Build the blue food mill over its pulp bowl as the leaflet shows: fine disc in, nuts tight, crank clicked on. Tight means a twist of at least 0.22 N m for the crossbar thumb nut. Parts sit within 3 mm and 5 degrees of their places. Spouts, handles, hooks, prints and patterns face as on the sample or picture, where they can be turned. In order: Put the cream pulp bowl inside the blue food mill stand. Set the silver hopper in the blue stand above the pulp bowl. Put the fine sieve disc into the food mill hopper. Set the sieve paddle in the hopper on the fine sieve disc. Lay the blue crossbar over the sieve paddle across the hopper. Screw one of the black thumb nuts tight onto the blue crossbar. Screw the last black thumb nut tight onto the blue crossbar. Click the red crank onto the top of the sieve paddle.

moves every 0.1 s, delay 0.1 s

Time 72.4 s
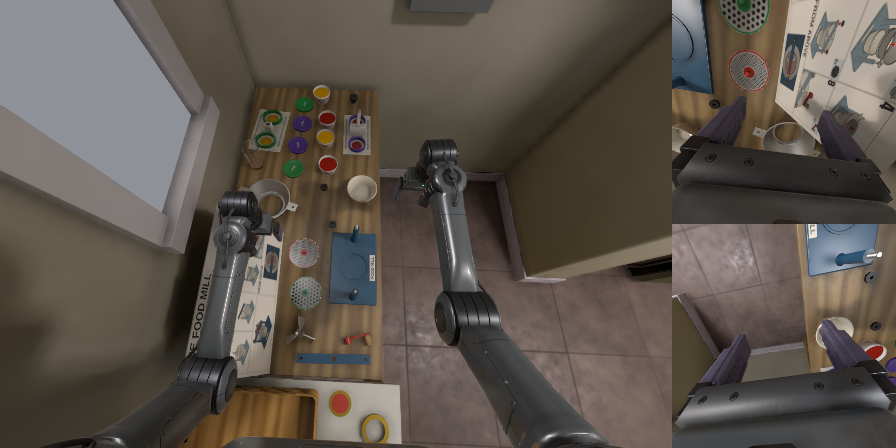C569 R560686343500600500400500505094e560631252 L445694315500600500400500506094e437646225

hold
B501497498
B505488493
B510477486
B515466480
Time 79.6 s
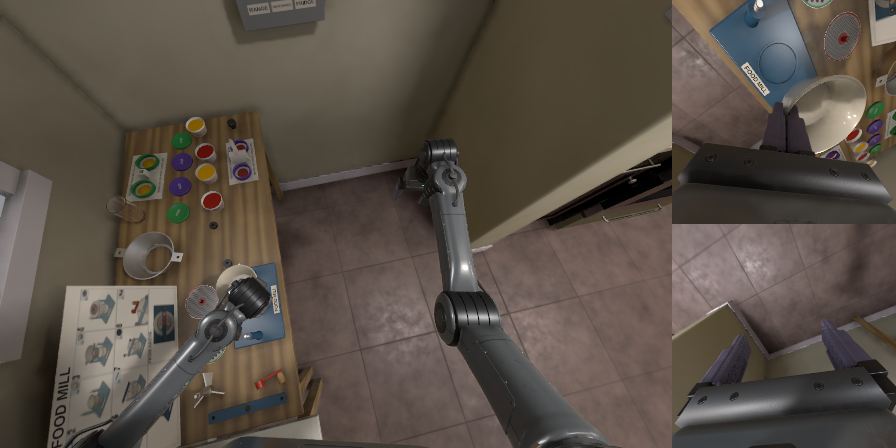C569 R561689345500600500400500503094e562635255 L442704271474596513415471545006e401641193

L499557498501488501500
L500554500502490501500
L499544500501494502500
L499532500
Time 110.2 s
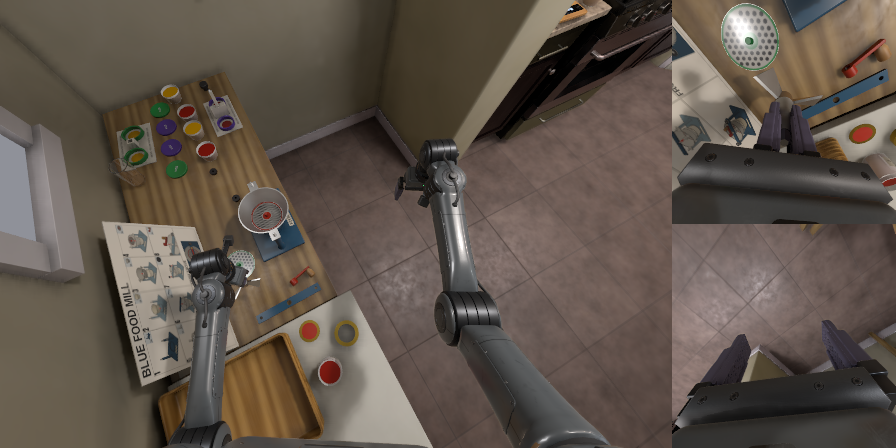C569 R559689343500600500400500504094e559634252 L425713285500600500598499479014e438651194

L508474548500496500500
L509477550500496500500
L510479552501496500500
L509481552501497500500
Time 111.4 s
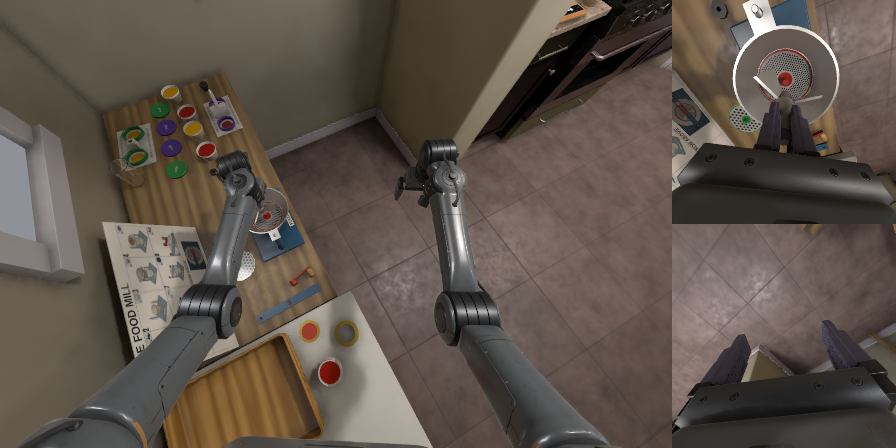C569 R559689343500600500400500504094e559634252 L435705344500600500600500495014e440636255

L501518500
hold
hold
hold
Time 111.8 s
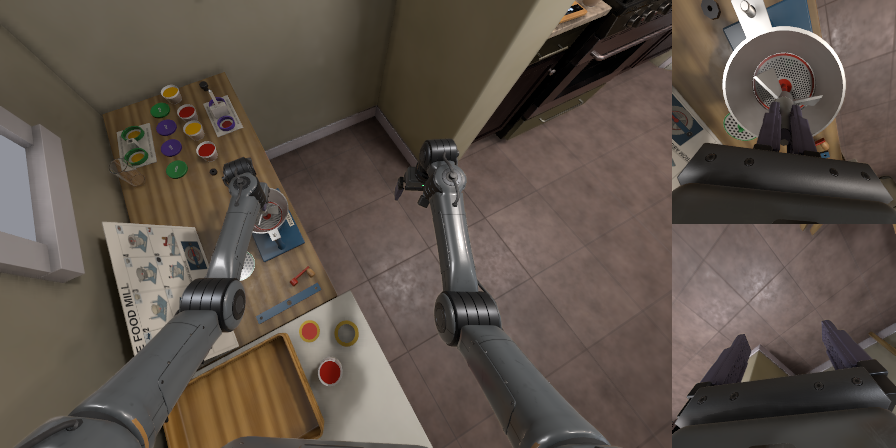C569 R559689343500600500400500504094e559634252 L435711344500600500600500495014e442633258

L499507502
L499512505
L499511505
L500508502
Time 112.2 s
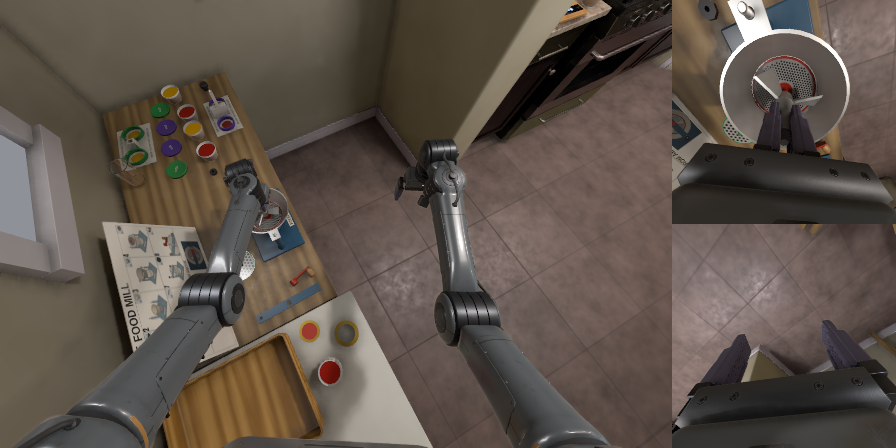C569 R559689343500600500400500504094e559634252 L435714345500600500600500495014e442632260

L500508500
L500509500
L500509501
L499509501
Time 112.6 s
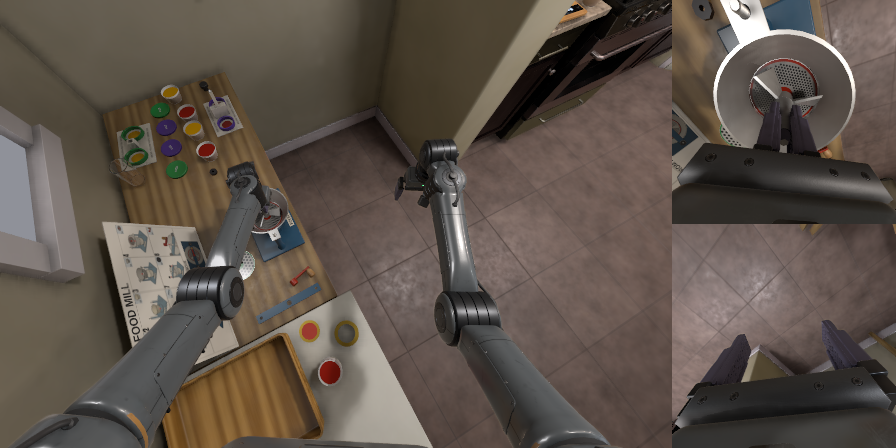C569 R559689343500600500400500504094e559634252 L435719346500600500600500495014e442630263

L499509500e500490511
L500509499e501490511
Le499494507
L500502499
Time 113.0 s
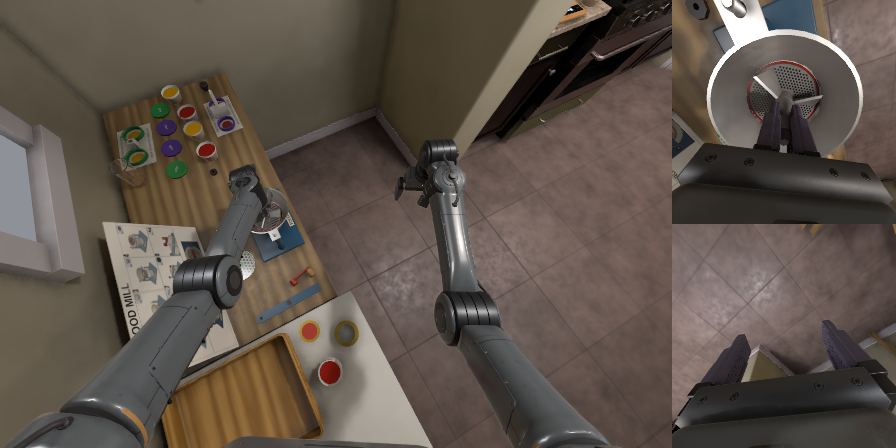C569 R559689343500600500400500504094e559634252 L435722346500600500600500495014e442626267

hold
hold
L500503499500500500522
hold
hold
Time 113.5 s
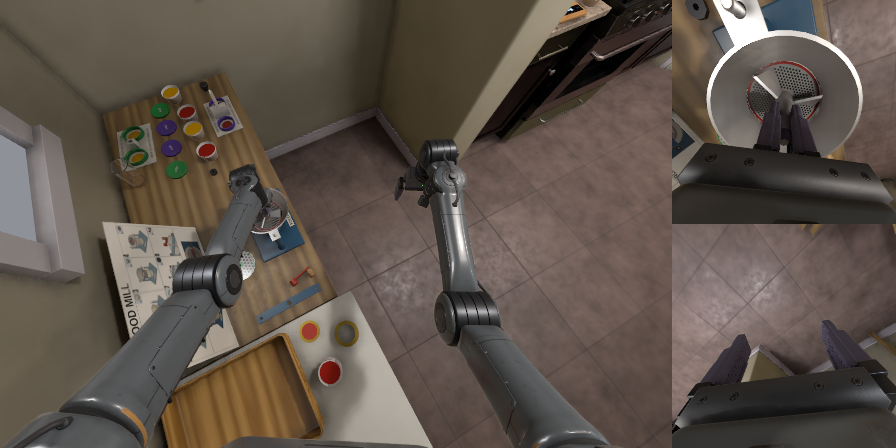C569 R559689343500600500400500504094e559634252 L435722346500600500600500495014e442625267

hold
hold
hold
L500497500
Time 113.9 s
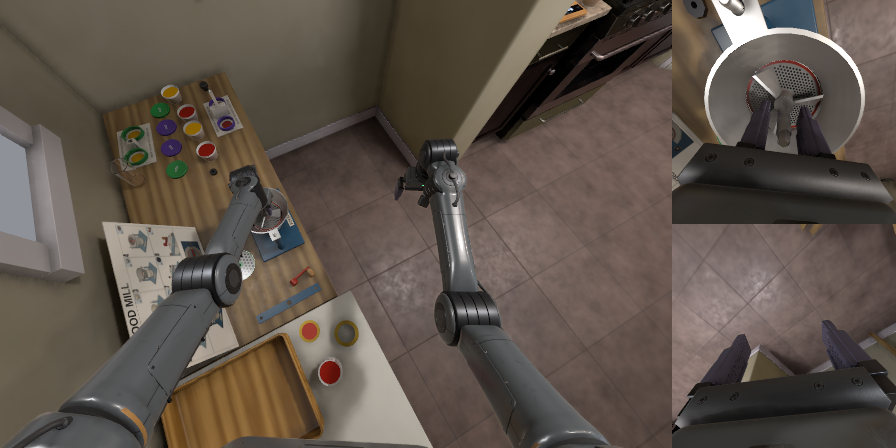C569 R559689343500600500400500504094e559634252 L435723346500600500600500495036e442625267

L500484500
L500469500499502500500
L500458499499507500500
L501455497500511500516e495518480
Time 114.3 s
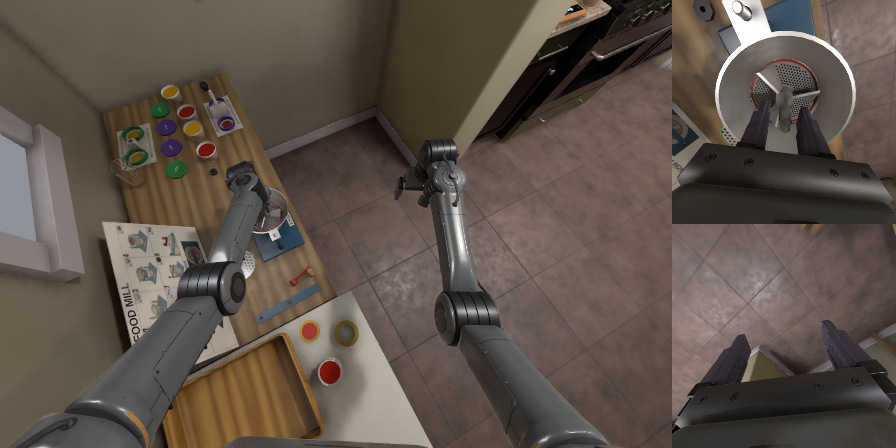C569 R559689343500600500400500504094e559634252 L435716346500600500600500494036e443629264

L505466487500512500500
L509482474499512500500
L514500461499514500500
L517513453499517500500
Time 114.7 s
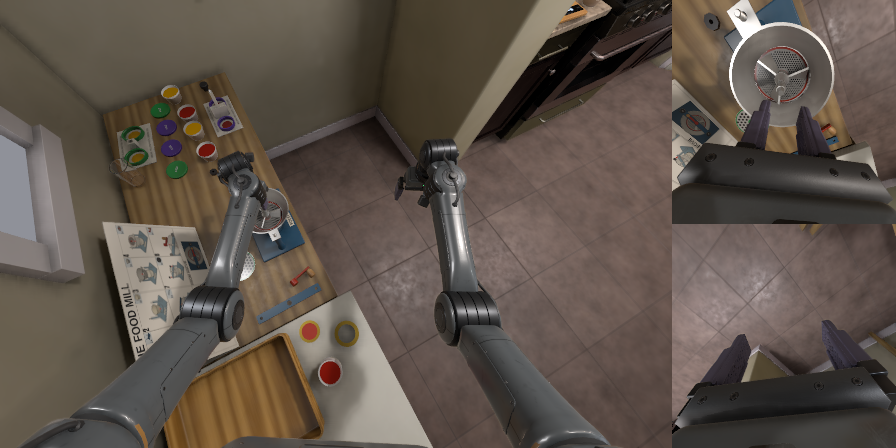C569 R559689343500600500400500504094e559634252 L437701340500600500597500477036e441638253

L517520449499518500500
L517522450500518500500
L517522450500518500500
L517522450500518500500
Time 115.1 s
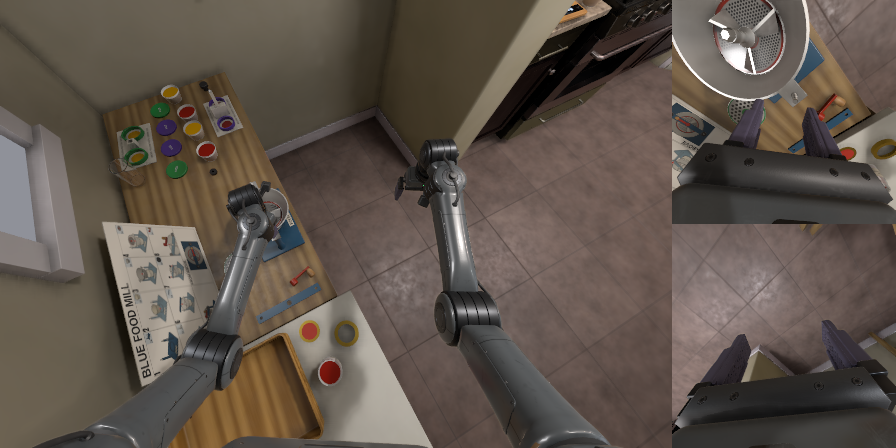C569 R559689343500600500400500504094e559634252 L444708319500600500588500452052e439648231

L517522450499517500500
L517522451499517500500
L517522451500518499500
L517523450500518499500
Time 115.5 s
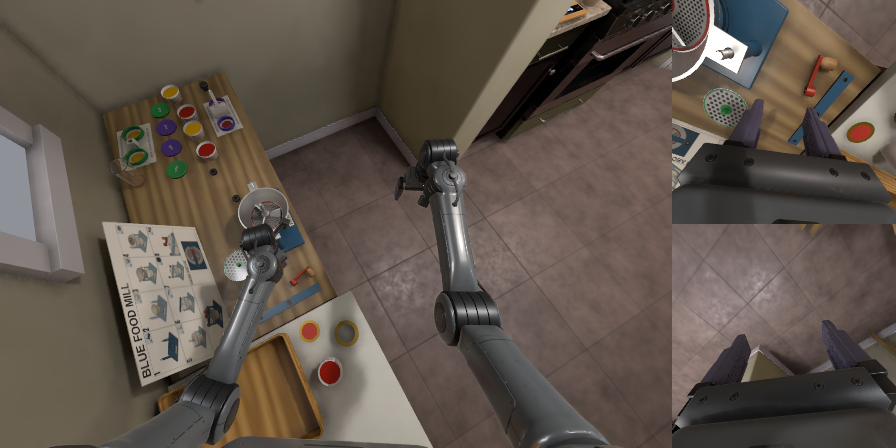C569 R559689343500600500400500504094e559634252 L452718297499600500572500431052e439652210

L517524452500516500500e496497459
L515525457500514500500e495496465
L510526469500510500500
L507525483500505500500
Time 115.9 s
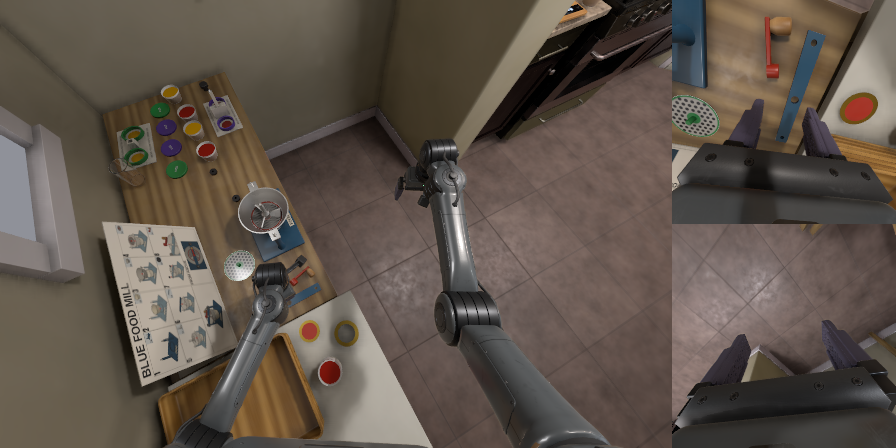C569 R559689343500600500400500504094e559634252 L459728276500600500552500415052e438651192

L503515494
hold
hold
hold
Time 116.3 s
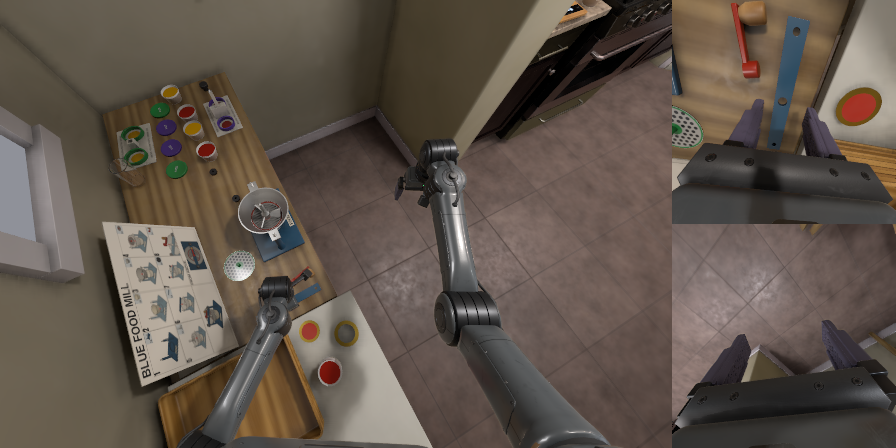C569 R559689343500600500400500504094e559634252 L461735271500600500548500412052e440650189

hold
L500500500
L500505500
L501513500
L501520501
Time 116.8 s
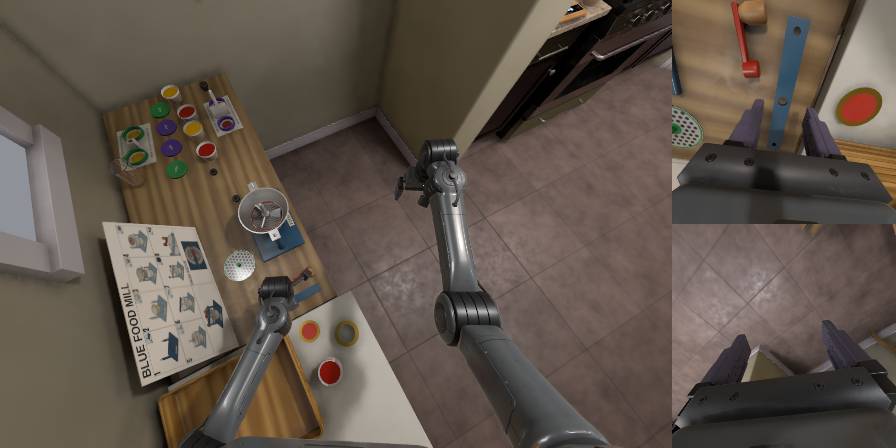C569 R559689343500600500400500504094e559634252 L461736271500600500548500413052e440650190

L501524501
L500525500
L500523500500500499500
L500519500500500499460
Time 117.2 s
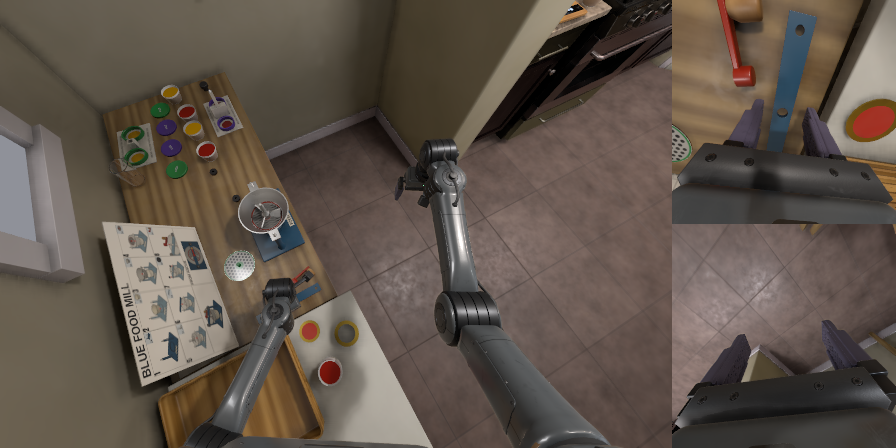C569 R559689343500600500400500504094e559634252 L461746271500600500549500413052e444650193

L500514500500500500460
L500509499500500500460
hold
L500500500500500500460
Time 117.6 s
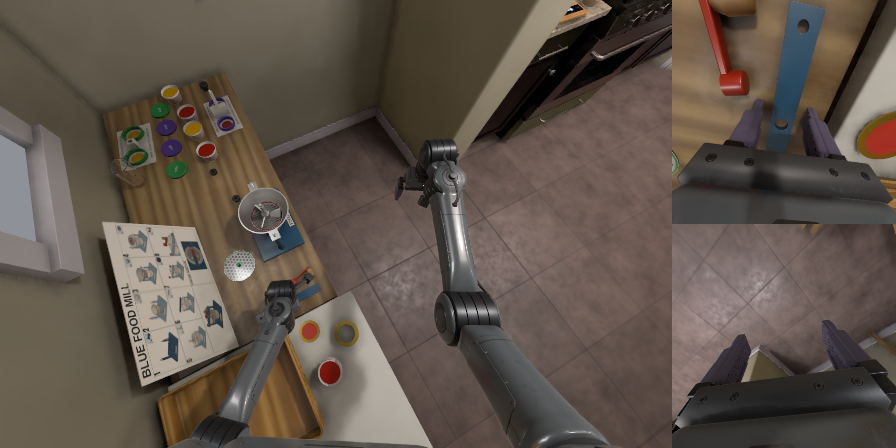C569 R559689343500600500400500504094e559634252 L461753271501600500548500413045e446651196

L500499501500500500469
hold
L500500500
L500500500
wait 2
